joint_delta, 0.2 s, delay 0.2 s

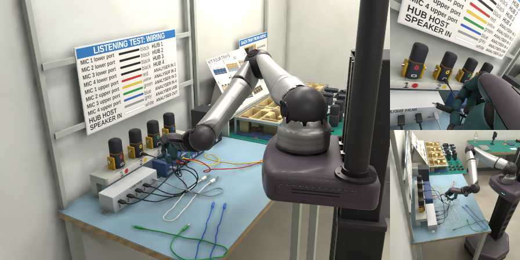R joints 63 81 61 127 19 -90 -41, 513 -141 168, 46 -17 -87, 52 -75 42, 0, tips 17 37 106, 19 52 108, 6 43 70, -10 41 62, -21 40 56. Torso joints 775. Base. Camera 62 1009 729, 26 -90 -35, -96 -27 -4

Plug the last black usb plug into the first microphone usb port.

R500500500500500500500500t502505498i501496497m500500500l500500500
